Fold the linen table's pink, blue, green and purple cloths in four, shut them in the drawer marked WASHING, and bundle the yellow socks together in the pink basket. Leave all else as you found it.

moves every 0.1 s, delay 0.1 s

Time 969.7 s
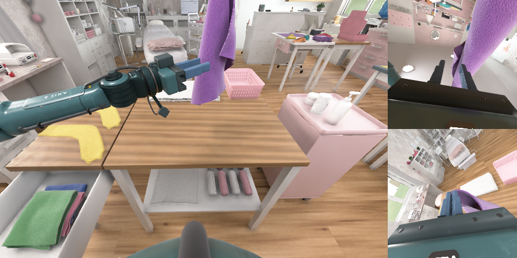C539 R515473379464534587586547517003e587494293 L508532357586490549450500587036e395545294 E500540

L508507504500505499500
L509506505501505499500
L510504505501505499500
L511502505500505499500
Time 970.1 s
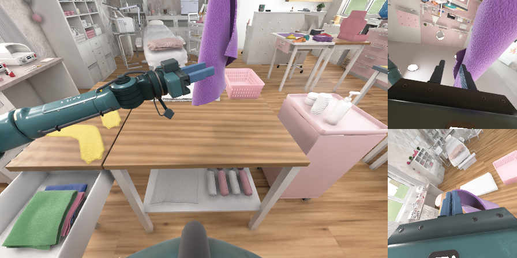C539 R515473379464534587586547517003e587494293 L512535359590488543457500590036e400550297 E500540

L511501505500504499500
L512501504500503499500
L512500504500503499500
L511500505500503500500
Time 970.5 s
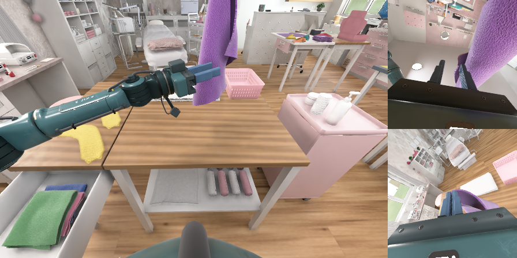C539 R515473379464534587586547517003e587494293 L517535361592487538462500593036e405552300 E500540

L511500505500503500500
L511500506501503499500
L508500508501503499500
L505500510500503500500
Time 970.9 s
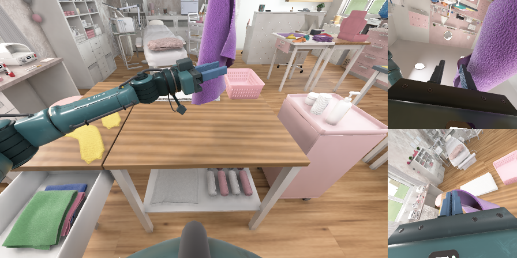C539 R515473379464534587586547517003e586494293 L522536364593486533467500594036e410553303 E500540

L501499511
L499499511
L497500509
L498499507
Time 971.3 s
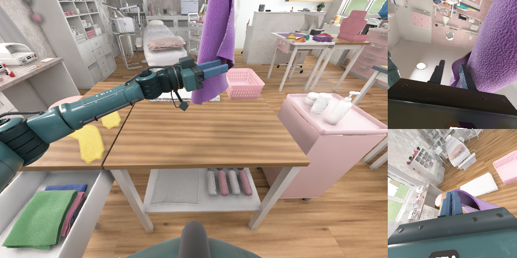C539 R515473379464534587586547517003e586494293 L522535368594487531469500595036e412552304 E500540

hold
L500500501
hold
hold
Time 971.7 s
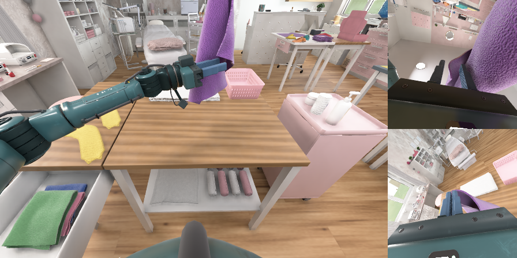C539 R515473379464534587586547517003e586495293 L522535370594487531468500595036e413552304 E500540

hold
hold
hold
hold
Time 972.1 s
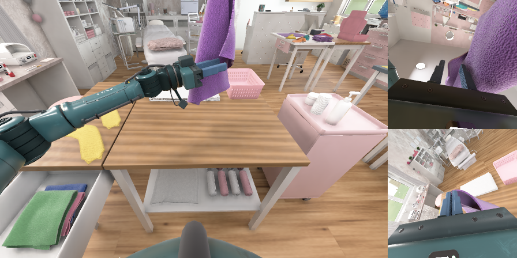C539 R515473379464534587586547517003e587495293 L522535370594487531468500595036e413552304 E500540

hold
hold
hold
hold
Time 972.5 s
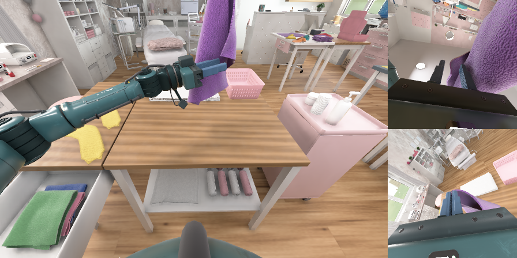C539 R515473379464534587586547517003e587495293 L521535370594487531468500595036e413552304 E500540

L502498501
L504497501
L506495502
L505493503
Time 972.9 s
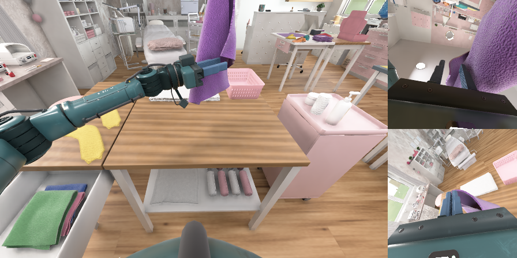C539 R515473379464534587586547517003e587495293 L523535370594487531469500595036e414551305 E500540

L504491502
L504491501
L503491501
L501490501
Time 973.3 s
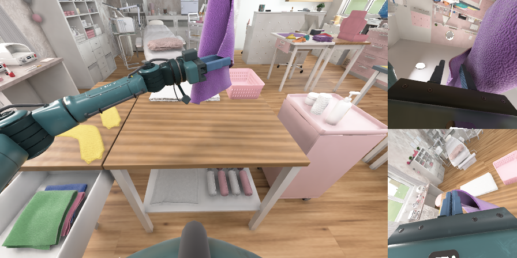C539 R515473379464534587586547517003e587494293 L524531371594487531468500595036e416548306 E500540

L500492501
L500494501
hold
hold
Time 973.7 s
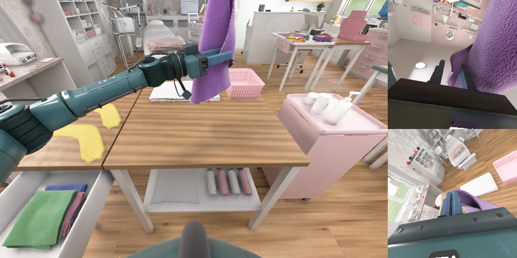C539 R515473379464534587586547517003e587495293 L525528371594487531468500595036e416546306 E500540

hold
hold
hold
hold
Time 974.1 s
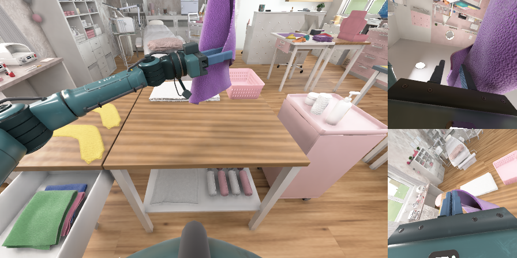C539 R515473379464534587586547517003e587495293 L525528371594487531468500595036e416546306 E500540

hold
hold
hold
hold
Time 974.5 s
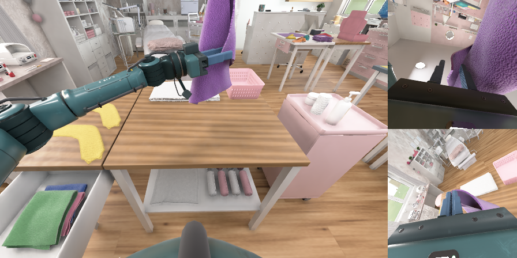C539 R515473379464534587586547517003e587495293 L525528371594487531468500595036e416546306 E500540

hold
hold
hold
hold
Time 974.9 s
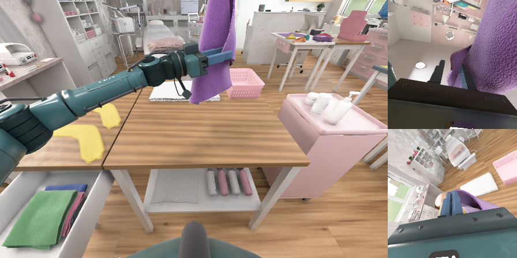C539 R515473379464534587586547517003e587495293 L525528371594487531468500595036e416546306 E500540

hold
hold
hold
hold
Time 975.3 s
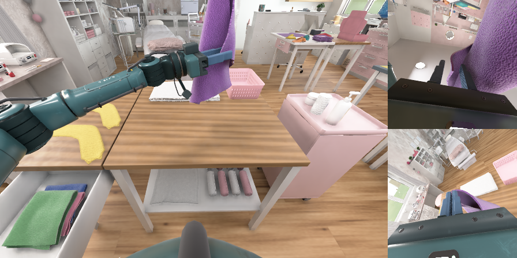C539 R515473379464534587586547517003e587495293 L525528371594487531468500595036e416546306 E500540

hold
hold
hold
hold
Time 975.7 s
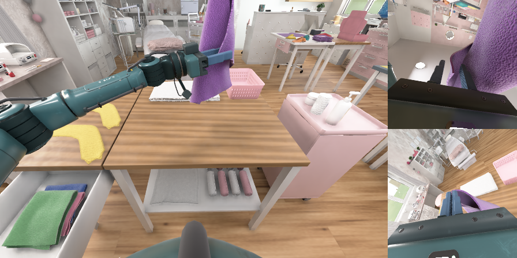C539 R515473379464534587586547517003e587495293 L525528371594487531468500595036e416546306 E500540

hold
hold
L500500500500500500464
hold
hold
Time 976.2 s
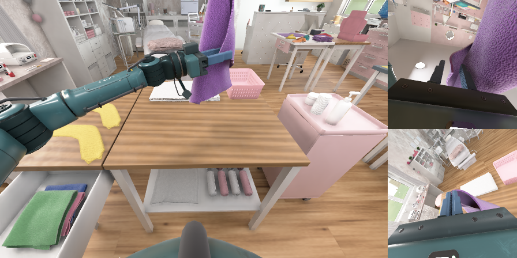C539 R515473379464534587586547517003e587495293 L525528371594487531468500595030e416546306 E500540

hold
hold
hold
hold
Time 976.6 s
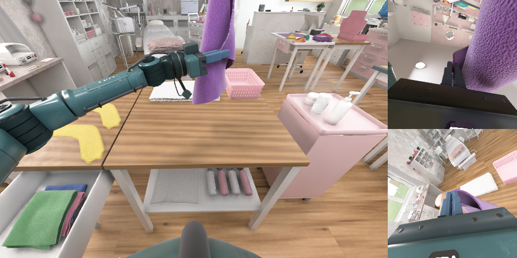C539 R515473379464534587586547517003e587495293 L525528371594487531468500595003e416546306 E500540

hold
hold
hold
hold
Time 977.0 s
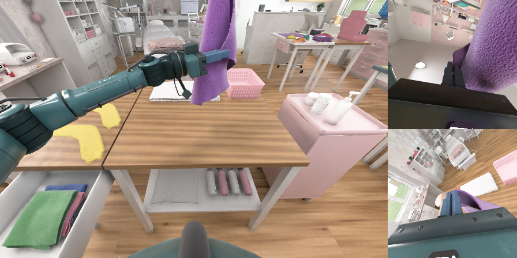C539 R515473379464534587586547517003e587494293 L525528371594487531468500595003e416546306 E500540

hold
hold
hold
hold
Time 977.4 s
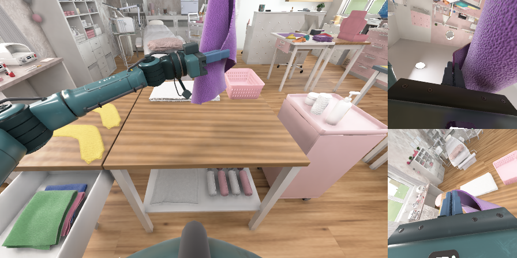C539 R515473379464534587586547517003e587495293 L525528371594487531468500595003e416546306 E500540

hold
hold
hold
hold
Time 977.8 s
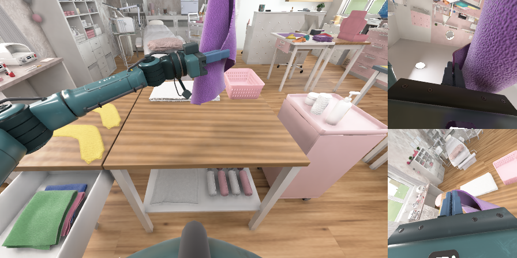C539 R515473379464534587586547517003e587495293 L525528371594487531468500595003e416546306 E500540

hold
hold
hold
hold
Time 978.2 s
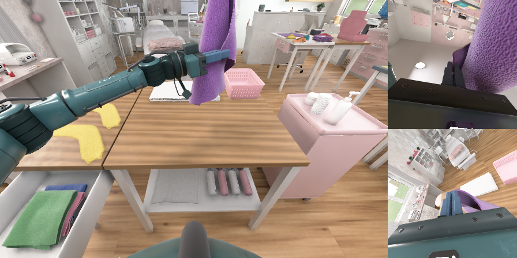C539 R515473379464534587586547517003e587495293 L525528371594487531468500595003e416546306 E500540

hold
hold
hold
hold
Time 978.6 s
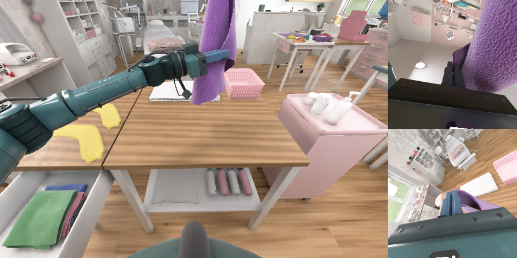C539 R515473379464534587586547517003e587495293 L525528371594487531468500595003e416546306 E500540

hold
hold
hold
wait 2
R501501499504500501500 L497500498500500501500
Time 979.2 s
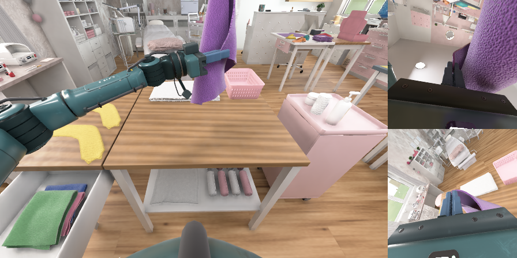C539 R515473379464534587586547517003e587495293 L525528371594487531468500595003e416546306 E500540

R501502498508500501500 L493501497501500503500
R502503497512499502500 L490501496502499506500
R503503496515499503500 L489500494502499508500
R504504495516499504500e522512494 L488500494502499508500
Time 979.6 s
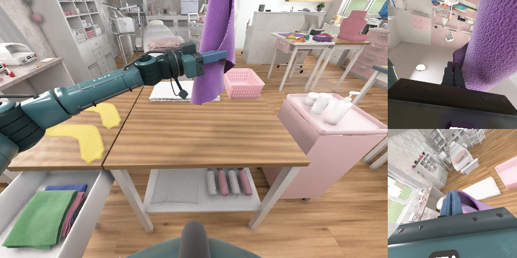C539 R516474378463521591585547524003e594499292 L521528370594492532468496595003e411540304 E500540

R503504494516500503500 L488501494502500508500
R503505495516500503500 L487501494502500508500
R503505495516499503500 L487500494502499508500
R504504495516497502500 L488500494503499508500
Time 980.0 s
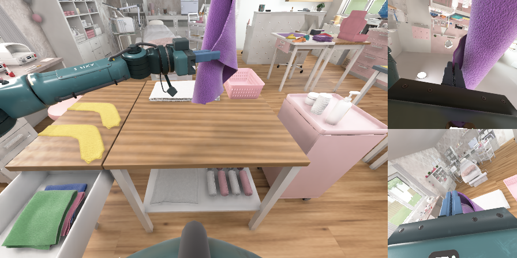C539 R517476375462498593583545535003e601505291 L516528368594502533467490594003e405531301 E500540

R504504494516496500500 L488500495503500509500e491481492
R504505494516495499500 L488500495502500509500e492481492
R504505495516495498500 L488499495502499509500
R504505495516495498500 L489499494503499509500
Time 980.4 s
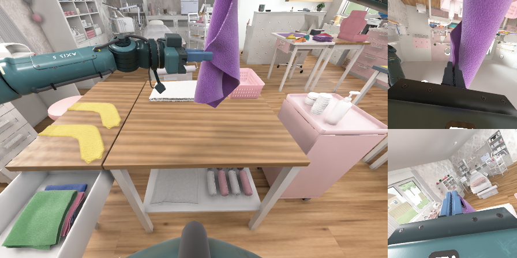C539 R519478373457477587580536549003e607516292 L510528365593512534468483593003e401523297 E500540

R504505494515495498500 L489499494503499509500
R504506494515494497500 L489499494502499508500
R505506493514493495500 L489499494502499509500
R505507494513493493500 L490499495502500509500
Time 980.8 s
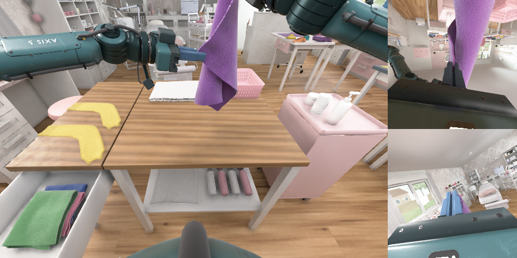C539 R521480370449460576576521562003e611529292 L505528363590523536469476592003e399514293 E500540

R505506494513493492500 L490499495503500509500
R504507494512492492500 L490499495503499509500
R504508494512492492500 L490499494502499509500
R504508493511492491500 L490499494502499509500
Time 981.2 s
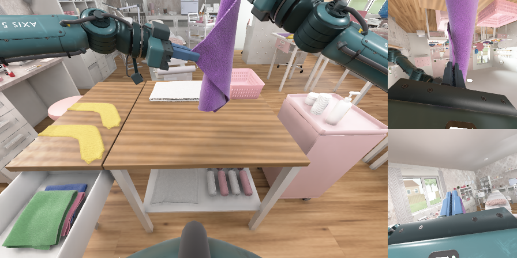C539 R523483368437454562570500572003e613541291 L501527361586533538472469591003e398506288 E500540

R504509494510493490500 L489500495503499509500
R504509493509493489500 L489500495503499509500
R504510493507493488500 L490500494502500509500
R504510493507493487500 L490500494502500509500
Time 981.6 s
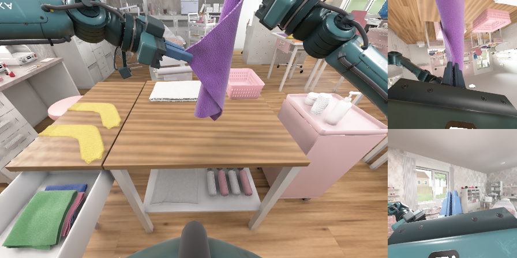C539 R525487365424456548560480577003e612549291 L496527358581543541475462589003e398499283 E500540

R504510493507493486500 L489500495503499509500
R503511493506494486500 L489500495503499509500
R503510493506494486500 L489500495502499509500
R503511493504495485500 L489499495502499508500
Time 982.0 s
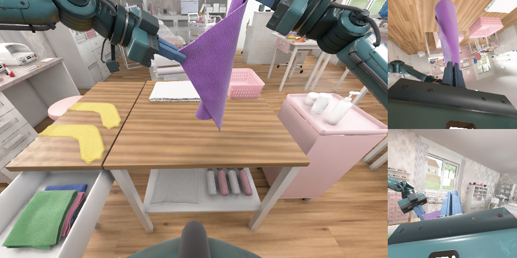C539 R527492362413468537547461579003e613548290 L491527356574551543480456588003e398493278 E500540

R503512493502497484500 L488499496502499508500
R503512492501498484500 L487499495502500508500
R504513493501498484500 L487498495503500509500
R504513494501498484500 L487498496503499509500
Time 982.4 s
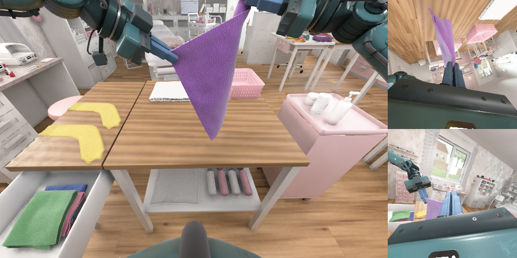C539 R528497359406488531533449579003e616542288 L486526354567558545484452586003e399489273 E500540

R504513494501499484500 L487498496502499508500e499495491
R504514494501500484500 L487498496502499508500e497498492
R504514494500501484500 L487497496502499508500e497498493
R504514494499503484500 L487495496502499508500e498496493
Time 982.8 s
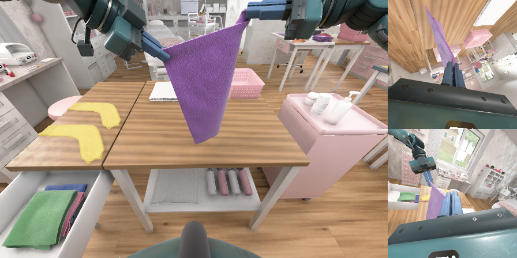C539 R528503356405510529518442579003e617536286 L482524352560564549489447584003e398487270 E500540

R505515494499504484500 L488495496502499508500e498497493
R505516494498504484500 L488494497502499508500e499497494
R504517494498505483500 L488493497501499508500e499498494
R504517494498505483500 L489492497502499507500e499498495
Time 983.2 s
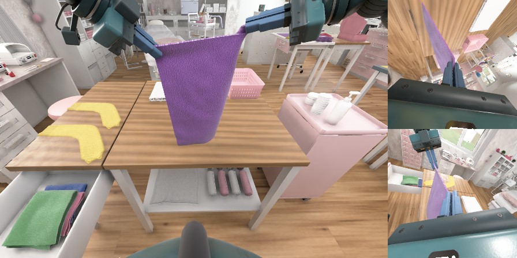C539 R529510353411532533508440580003e619531284 L477522351551569551494444582003e398485267 E500540

R500517493498504485500 L492490497502500507500e500498496
R501514495499503488500 L494493498502500506500e500498498
R501510497499502491500 L496495499501500504500e499500500
R501505499
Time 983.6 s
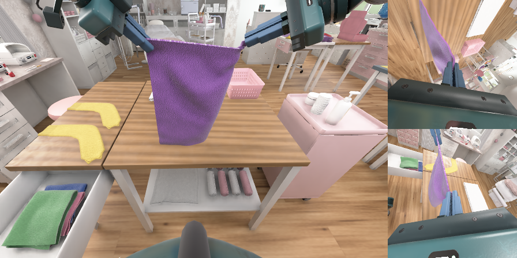C539 R529517350421550537500441580003e619527284 L474519349544572553499441581003e398485266 E500540

R500502499
hold
hold
hold
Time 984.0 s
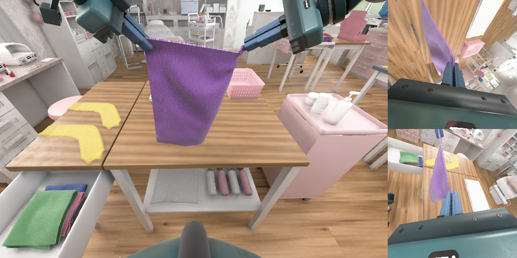C539 R529518350423552537499441581003e619526284 L474518349544573553499441581003e398485266 E500540

hold
hold
hold
hold
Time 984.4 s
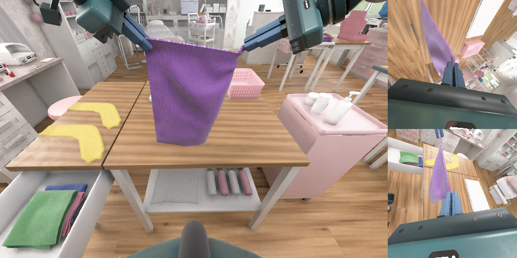C539 R529518350423552537499441581003e619526284 L474518349544573553499442581003e398485266 E500540

hold
hold
hold
hold
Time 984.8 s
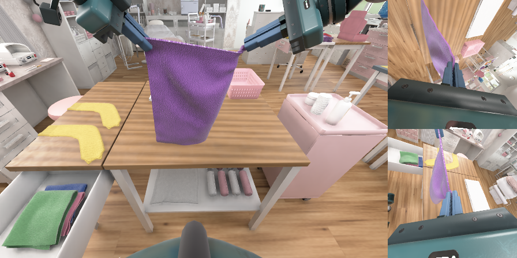C539 R529518350423552537499441581003e619526284 L474518349544573553499442581003e398485266 E500540

hold
hold
hold
hold
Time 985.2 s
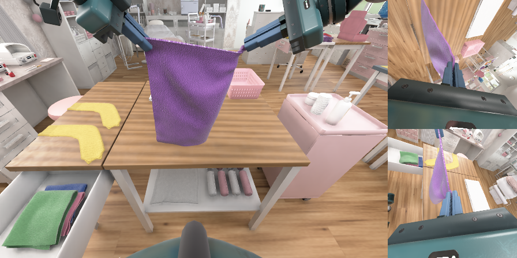C539 R529518350423552537499441581003e619526284 L474518349544573553499442581003e398485266 E500540

hold
hold
hold
hold
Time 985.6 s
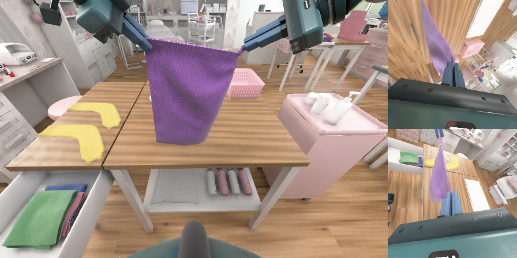C539 R529518350423552537499441581003e619526284 L474518349544573553499442581003e398485266 E500540

hold
hold
hold
hold
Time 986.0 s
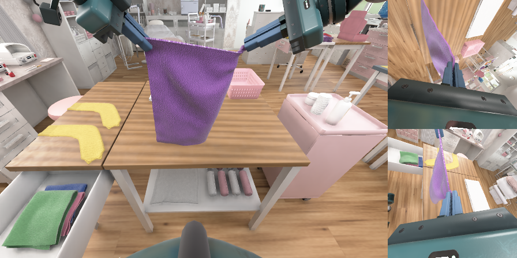C539 R529518350423552537499441581003e619526284 L474518349544573553499442581003e398485266 E500540

hold
hold
hold
hold
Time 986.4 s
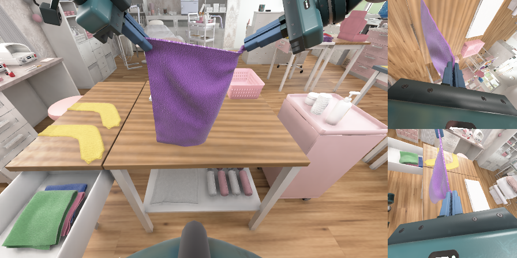C539 R529518350423552537499441581003e619526284 L474518349544573553499442581003e398485266 E500540

hold
hold
hold
hold
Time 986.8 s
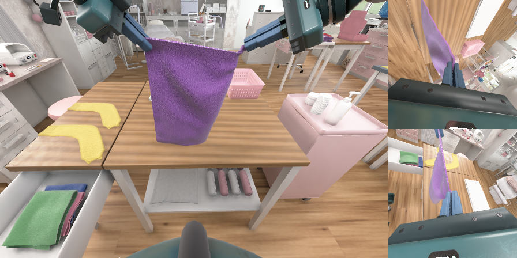C539 R529518350423552537499441581003e619526284 L474518349544573553499442581003e398485266 E500540

hold
hold
hold
hold
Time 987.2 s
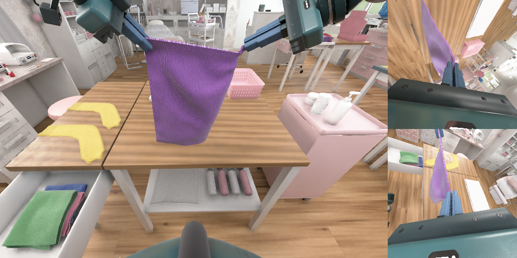C539 R529518350423552537499441581003e619526284 L474518349544573553499442581003e398485266 E500540

hold
hold
hold
hold
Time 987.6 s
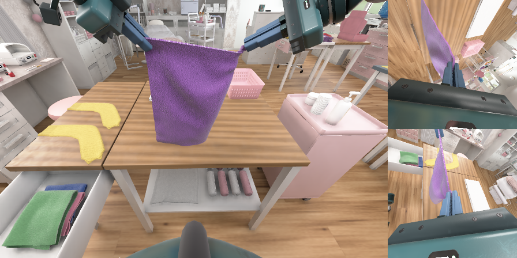C539 R529518350423552537499441581003e619526284 L474518349544573553499442581003e398485266 E500540

hold
hold
hold
hold
